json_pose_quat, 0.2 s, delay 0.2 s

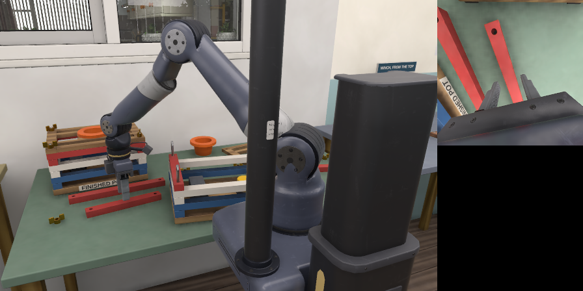R 433 369 51, 0 0 -100, -99 -15 0, 47. Base. Camera -546 417 549, 88 -33 -34, -35 -94 0
{"arm": {"position": [0.433, 0.369, 0.051], "rotation": [0.000, -0.757, 0.653, 0.001], "gripper": 0.047}, "base": [0.000, 0.000, 0.000]}

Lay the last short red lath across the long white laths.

{"arm": {"position": [0.433, 0.368, 0.017]}}
